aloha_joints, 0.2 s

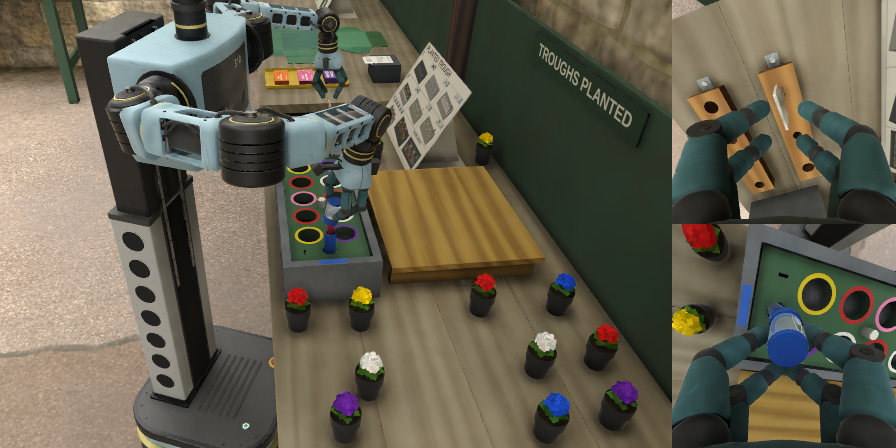R joints 102 29 -105 106 -71 79 125, 379 -55 200, -20 3 -98, -60 78 15, 23, tips 19 -17 130, 19 22 131, -19 5 130, -19 -5 130. L joints 93 135 -102 103 -94 78 -27, 149 640 149, 6 3 -100, 99 9 6, 24, tips 18 20 131, 19 -20 131, -19 -20 131, -19 20 131. Torso joints 745. Base. Camera 620 -992 862, -21 78 -59, 96 28 2
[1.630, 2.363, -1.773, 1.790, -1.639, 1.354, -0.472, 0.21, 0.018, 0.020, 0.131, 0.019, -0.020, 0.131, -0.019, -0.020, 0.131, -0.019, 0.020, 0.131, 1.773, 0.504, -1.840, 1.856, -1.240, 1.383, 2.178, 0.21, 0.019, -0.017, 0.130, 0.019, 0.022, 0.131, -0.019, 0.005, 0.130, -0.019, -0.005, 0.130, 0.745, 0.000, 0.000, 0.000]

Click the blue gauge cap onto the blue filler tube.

[1.630, 2.363, -1.772, 1.791, -1.639, 1.354, -0.471, 0.21, 0.018, 0.020, 0.131, 0.019, -0.020, 0.131, -0.019, -0.020, 0.131, -0.019, 0.020, 0.131, 1.751, 0.513, -1.848, 1.844, -1.251, 1.365, 2.145, 0.07, 0.019, -0.003, 0.125, 0.019, -0.001, 0.121, -0.019, -0.014, 0.119, -0.019, 0.014, 0.119, 0.745, 0.000, 0.000, 0.000]
